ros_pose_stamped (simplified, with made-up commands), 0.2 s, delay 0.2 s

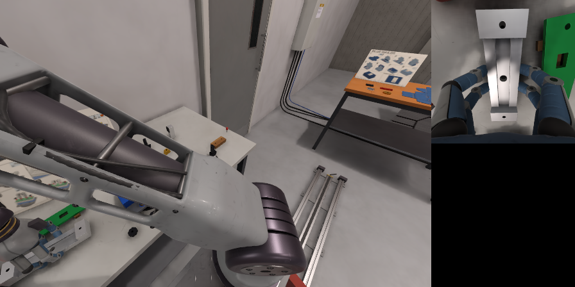R 712 385 21, -1 0 -100, 99 -11 -1, 49, tips 18 -32 146, 18 33 146, -18 33 146, -18 -32 146. Base. Camera 259 129 564, 51 -55 -66, -73 -69 0
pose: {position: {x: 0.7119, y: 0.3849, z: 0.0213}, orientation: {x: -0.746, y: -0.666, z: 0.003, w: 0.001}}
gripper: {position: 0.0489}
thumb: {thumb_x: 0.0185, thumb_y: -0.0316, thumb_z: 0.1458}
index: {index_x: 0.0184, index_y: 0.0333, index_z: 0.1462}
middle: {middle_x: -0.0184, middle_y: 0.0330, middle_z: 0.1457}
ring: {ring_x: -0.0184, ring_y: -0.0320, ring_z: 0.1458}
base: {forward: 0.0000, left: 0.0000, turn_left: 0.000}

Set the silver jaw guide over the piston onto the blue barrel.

pose: {position: {x: 0.7081, y: 0.3313, z: 0.0928}, orientation: {x: -0.740, y: -0.673, z: 0.001, w: 0.001}}
gripper: {position: 0.0342}
thumb: {thumb_x: 0.0184, thumb_y: 0.0028, thumb_z: 0.1314}
index: {index_x: 0.0184, index_y: -0.0163, index_z: 0.1217}
middle: {middle_x: -0.0184, middle_y: -0.0157, middle_z: 0.1220}
ring: {ring_x: -0.0184, ring_y: 0.0167, ring_z: 0.1214}
base: {forward: 0.0000, left: 0.0002, turn_left: 0.000}
